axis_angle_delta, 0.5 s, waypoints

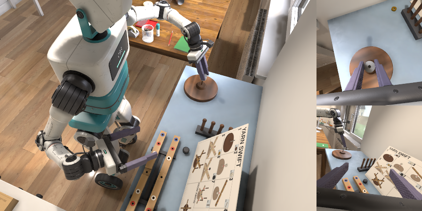R 310 -264 1049, 75 64 -19, 66 -72 19, 128. L 500 227 944, 40 -14 -91, -34 -94 0, 32. Base. Camera 435 -624 1810, -12 57 -81, 98 22 1

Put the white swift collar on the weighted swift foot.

left position: 0.0 0.0 -0.8; gripper: 2.2
